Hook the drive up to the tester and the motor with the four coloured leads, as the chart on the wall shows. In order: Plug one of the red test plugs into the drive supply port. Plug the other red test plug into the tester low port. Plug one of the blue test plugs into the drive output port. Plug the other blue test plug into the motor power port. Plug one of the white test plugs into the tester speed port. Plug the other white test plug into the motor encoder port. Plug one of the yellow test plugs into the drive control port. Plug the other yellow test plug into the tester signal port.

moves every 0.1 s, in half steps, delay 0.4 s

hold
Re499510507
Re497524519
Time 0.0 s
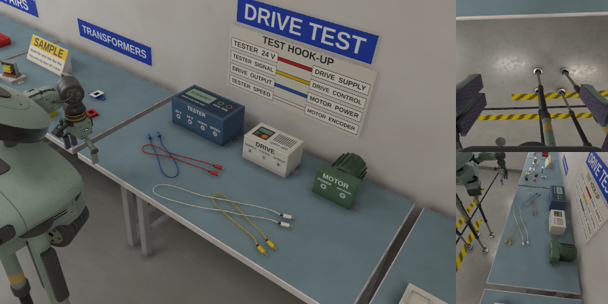C537 R394722540500600500577500437120e321686491

Re498526522
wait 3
B503497501
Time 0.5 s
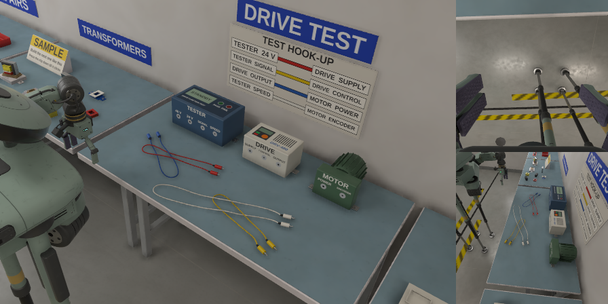C537 R394722540500600500577500437120e321689494

B509491502
B517483504
B525475506
B532468508
B537463509
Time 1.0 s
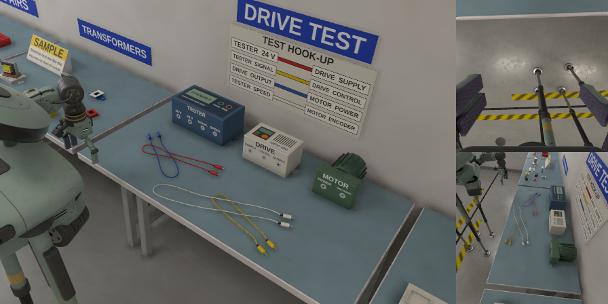C537 R394722540500600500578500437120e323690495

B540461509
B541460510
B541460510
B538463509
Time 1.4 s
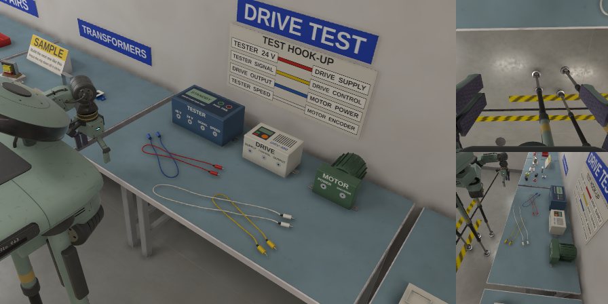C537 R407722542500600500579500438120e338690496

B534466508
B528472507
B521479505
B514486503
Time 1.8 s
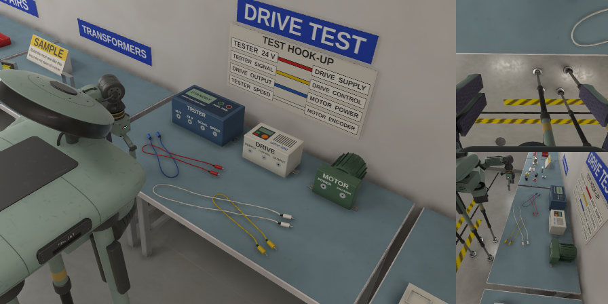C537 R428722546500600500580500440120e360690498

hold
hold
hold
hold
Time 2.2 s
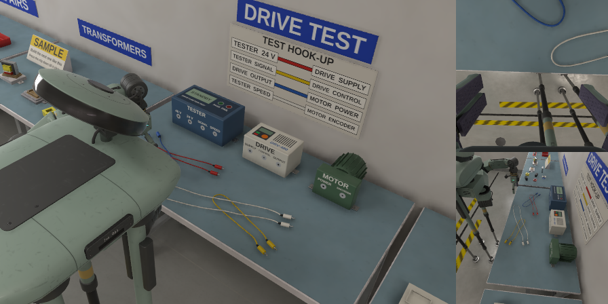C537 R441722549500600500581500442120e372690499

hold
hold
hold
R500500500500500500460
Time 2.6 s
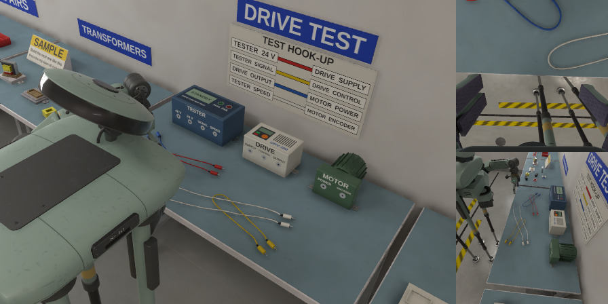C537 R442722549500600500582500442120e372690499

R501500501500500500460e503486491
R501500501500500500460e503482489
R500500500500500500460
R500500500500500500460
R500500500500500500460
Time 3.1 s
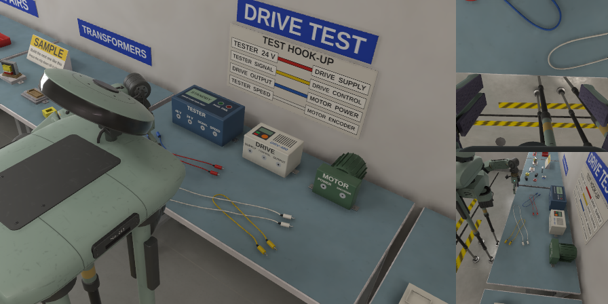C537 R442722549500600500581500442119e373689498

R500500500500500500460
R500500500500500500460
R500500500500500500460
hold
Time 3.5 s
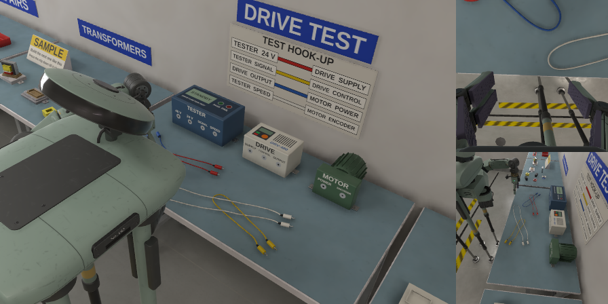C537 R442722549500600500581500442088e373687498

hold
hold
hold
hold
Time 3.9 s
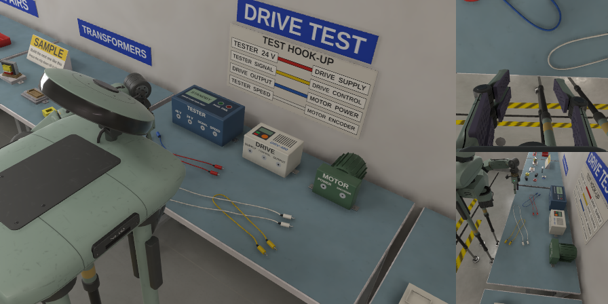C537 R442722549500600500581500442052e373687498

R509500503500502500500e504490501
R524500509500510500500e512480511
R546500519500522500500e523480539
R571500530501538499500e534488571
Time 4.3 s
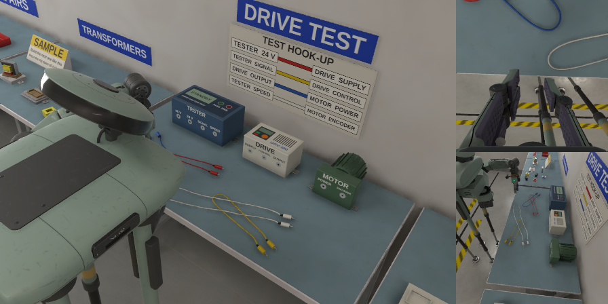C537 R442722549500600500581500442034e373687498

R593500539501554499500e547496598
R605500543503564497500e560502611
R610502545503568497500e569508610
R611508546501572496500e576514606
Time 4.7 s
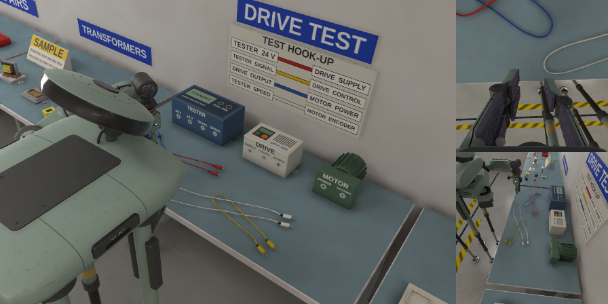C537 R451722553500600500572500430034e377684505

R614522546501574496500e583522602
R611538546501572496500e584532592
R610556545501570496500e584544586
R603574543501566496500e581552575
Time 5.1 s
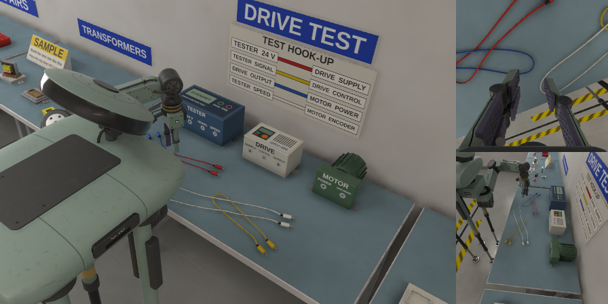C537 R474722562502600500530500405034e392685529

R587582537501558496500e568556560
R563576527501542496500e550548540
R541562518501528499500
R520542508501512499500
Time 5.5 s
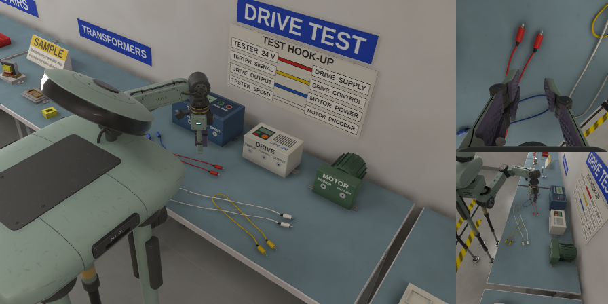C537 R496733571504600498481499402034e410693547

R506524503
R499510501501500499500
hold
hold
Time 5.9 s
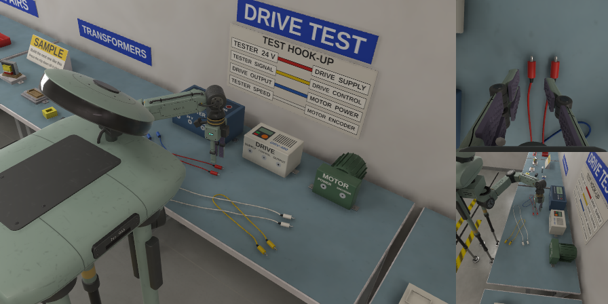C537 R506746575504600497460499409034e418701553

R499508499500498500490
R497518497
R497528497
R497530497
R499524499
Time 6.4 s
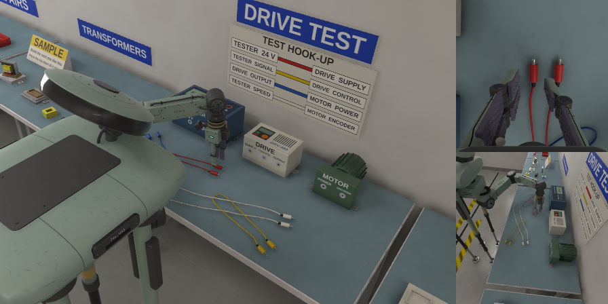C537 R506747575505600498460500409034e417702553

R500516500e496502499
R500508500
hold
hold
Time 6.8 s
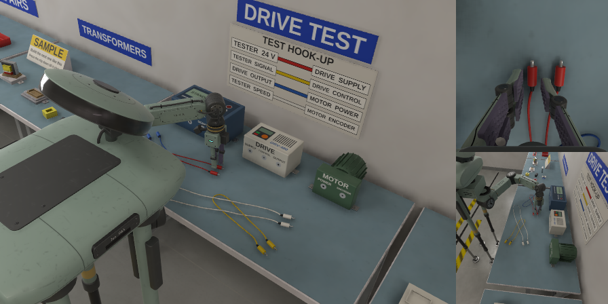C537 R505753575505600498460500408024e416705553

R500502500500500500475
hold
hold
hold
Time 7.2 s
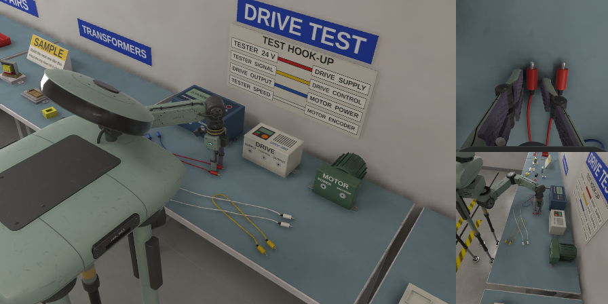C537 R505754575505600498460500408024e416705553

hold
R500500500
hold
hold
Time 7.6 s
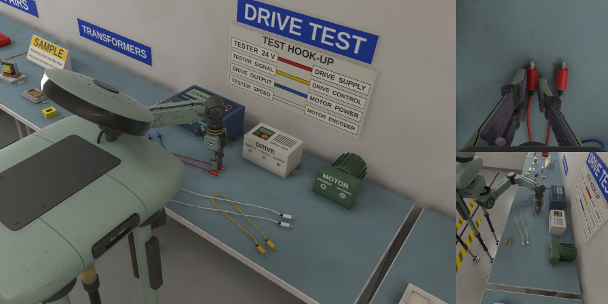C537 R505754575505600498460500408013e416705553

hold
hold
R500488500
R500476500500498500500
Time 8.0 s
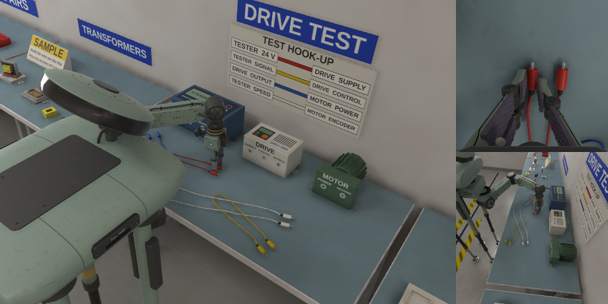C537 R505754575505600498460500408012e416705553

R504460499500494500500
R508452497500490500500
R517450497500476500500e517464500
R525456494500458500500e523458500
R532472492500440500500e527462501
R535488492500428500500e527468501
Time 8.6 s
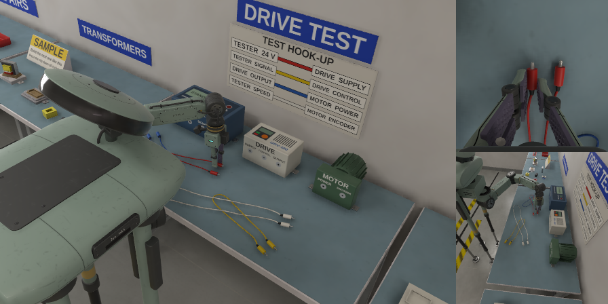C537 R506749574505600498463500407012e417702553

R538498492500424500500e530468501
R539500494501422499500e533468501
R545502499501422499500e538472504
R548504508501422499500e547492512
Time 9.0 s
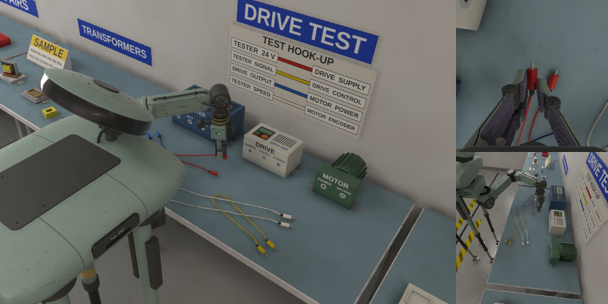C537 R511741573505600500495500400012e422694553

R548510513500430500500e551514519
R546514516500438500500e551512516
R536512515500456500500e537500508
R521506509501474499500
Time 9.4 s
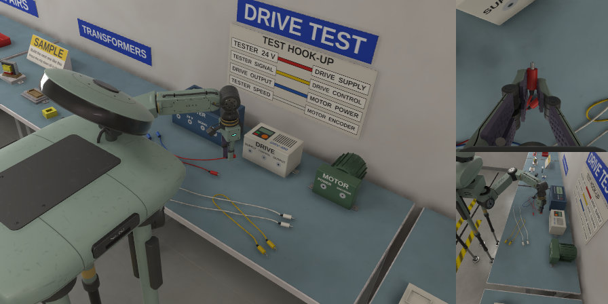C537 R520741572504600503549500413012e430689554

R510502504501488499500
hold
hold
hold
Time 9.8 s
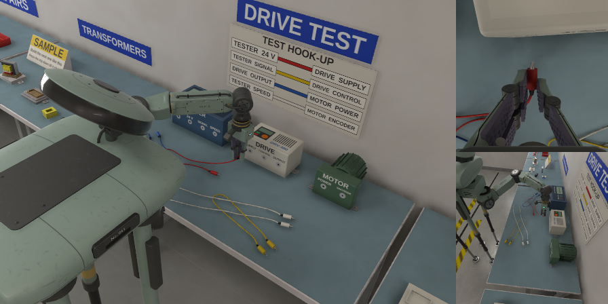C537 R529743575503600504578500438012e439690556

R509498511499498501500
R516498521
R517500522
R513500518
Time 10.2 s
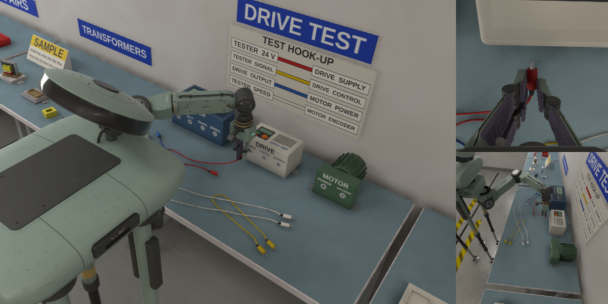C537 R529744576503600505580500441012e439690556

R513500518501500499500
R515500520
R515500520503500497500
R516500521
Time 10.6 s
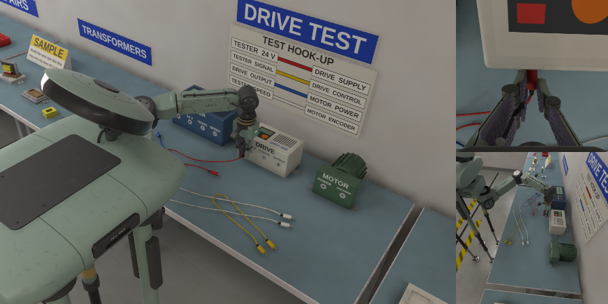C537 R532743580502600504581500441012e443691557

R516500521507500496500
hold
R504498507504500496500
R499498501503500497500e490492496
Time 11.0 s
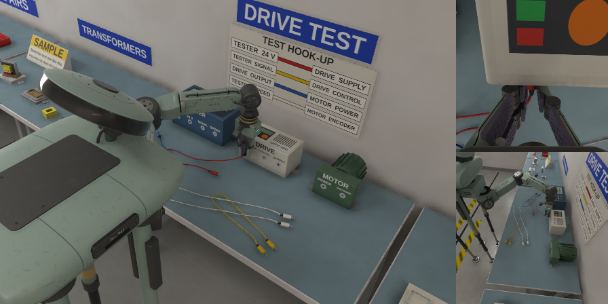C537 R534744582502600503581500441012e446692558

R499498499501500499500e493490496
R497498497
hold
hold
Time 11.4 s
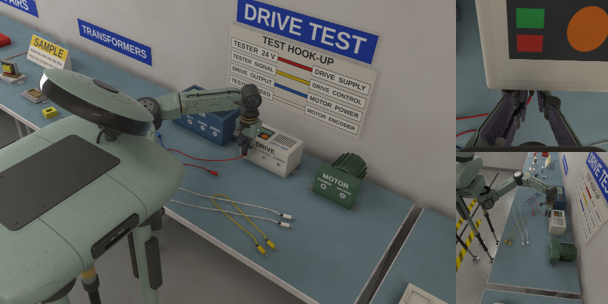C537 R534744582503600504581500441012e446691558

R499498499499500501511
hold
hold
hold
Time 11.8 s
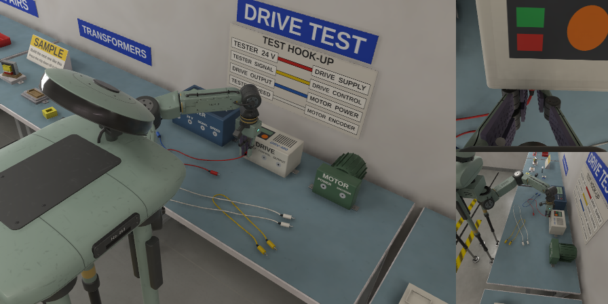C537 R534744582503600504581500441012e445691558

R499498499500500500510
R496490496
R491482492
R480472483500508500500
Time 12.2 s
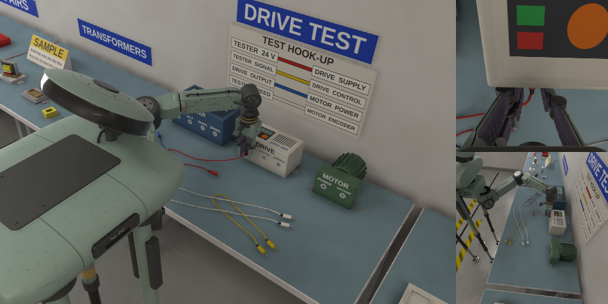C537 R534743582502600504581500441024e446691558

R467464474500520500500
R453466468500540500500
R444476469499560499500e439502488
R440490473499576499500e436516491
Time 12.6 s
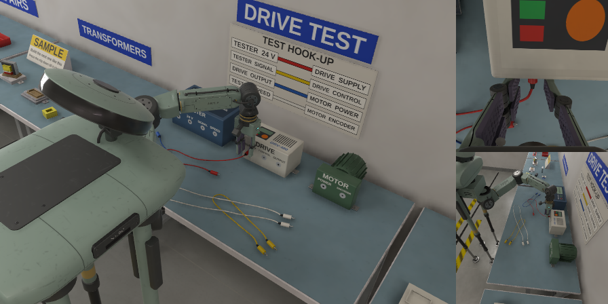C537 R532740580502600504580500440034e443689557

R437498473500586500500e438528493
R436504474500590500500e440536493
R439510474499590501500e443542493
R440522476499586501500e447542491
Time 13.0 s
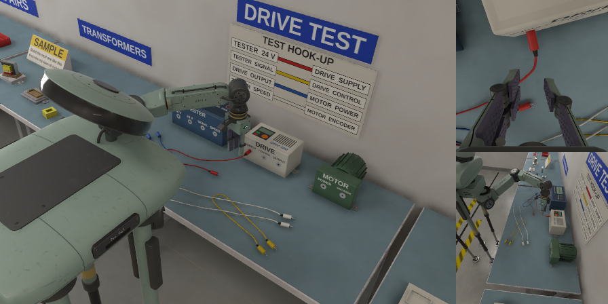C537 R521735574505600503551500414034e431690555

R446534478499578501500e447518483
R460544484499560501500e456510482
R473546488499544501500e469518489
R487536493500522500500
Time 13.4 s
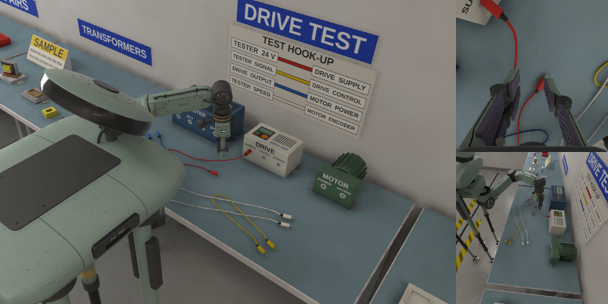C537 R508737569506600500489501401034e419698553

R493522499500508500500
R497510500
R500504500
hold
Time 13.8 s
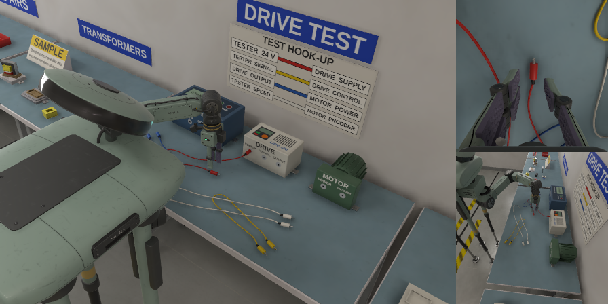C537 R502746566505600498457500410034e412702550

hold
R501510499500498500490
R501522499
R500528500
R500530500
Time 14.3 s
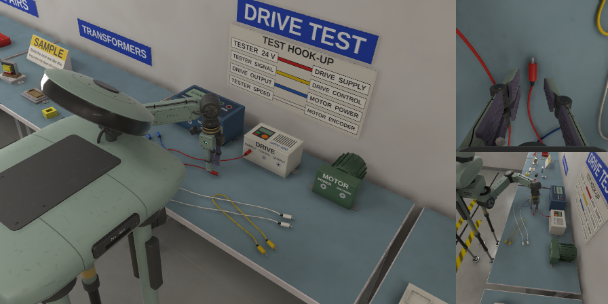C537 R502747566505600498457500410034e411702550

R499524499
R500516500
R500508500
hold
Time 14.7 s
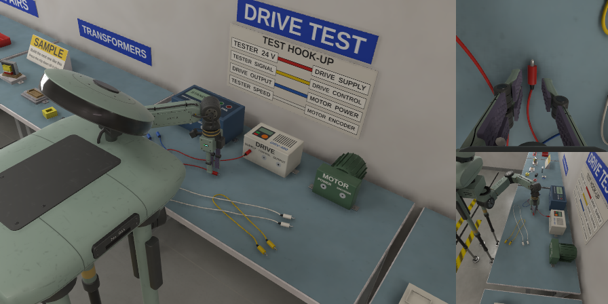C537 R502751566505600498457500410024e411705551

hold
R500502500500500500476
hold
hold
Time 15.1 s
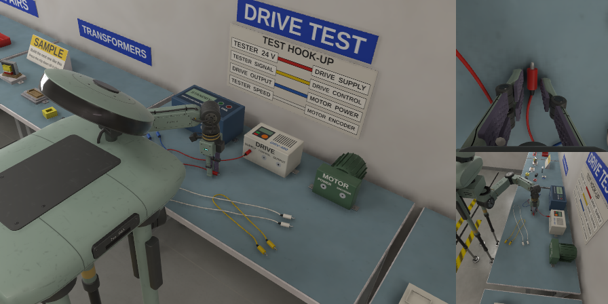C537 R502754566505600498457500410024e411707551

hold
hold
hold
hold
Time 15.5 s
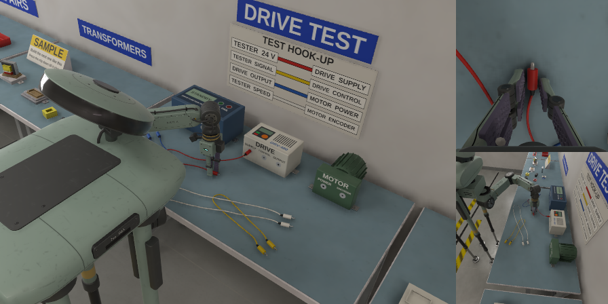C537 R502754566505600498457501410013e411707551

hold
hold
hold
R499486499e500484497
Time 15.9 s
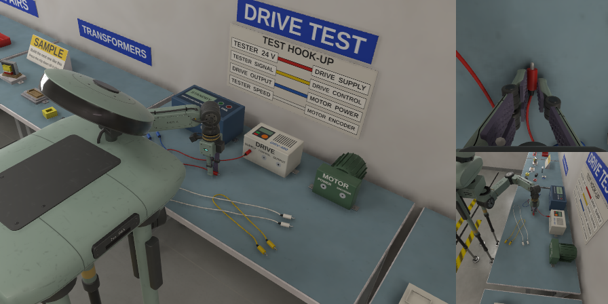C537 R502754566505600498457501410012e411707551

R499468501
R492446511500494500500
R482436527499486501500
R461428554500468500500
R445430577500450500500e478460476
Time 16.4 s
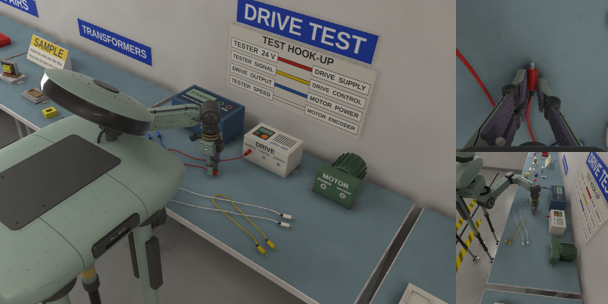C537 R502751566505600498457500410012e411704550

R428440598500430500500e475460474
R421454610500414500500e483462478
R417478618501408501500e488474483
R417500620501406501500e497484492
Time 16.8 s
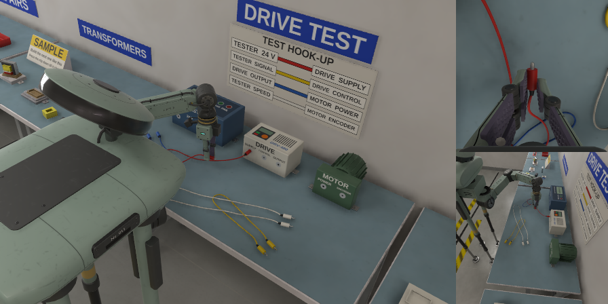C537 R494737576505600499478500402012e408698547

R426524620501410501500e509500505
R440538614501420501500e520510517
R459550600503438503500e529518525
R479550580503456503500e530520523
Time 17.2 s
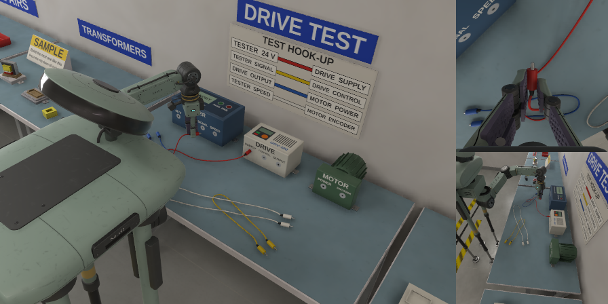C537 R477731600505600501541499409012e406692544

R497540550503476503500
R505526524
R507514507503498500500
hold
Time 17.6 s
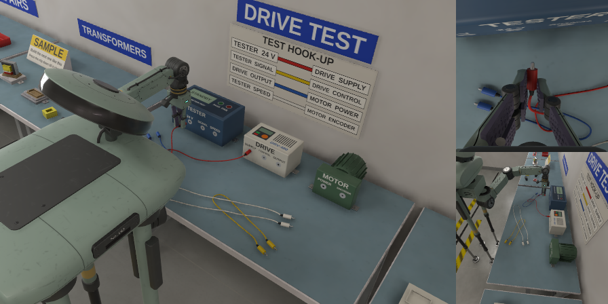C537 R468740620503600503578499437012e411695548

hold
hold
R506500508499500501500
R512498514
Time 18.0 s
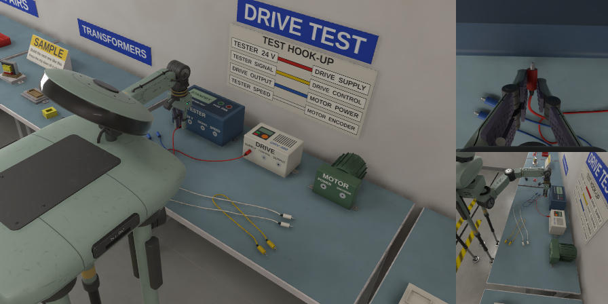C537 R468743624503600504581500441012e413697550

R514500517
R513500515
R512500517
R515500520501500499500
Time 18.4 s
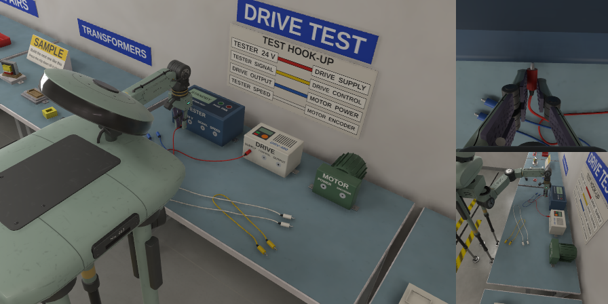C537 R470743625502600503581500441012e415697551

R515500520503500497500
R516498521506500497500
R515500520
hold
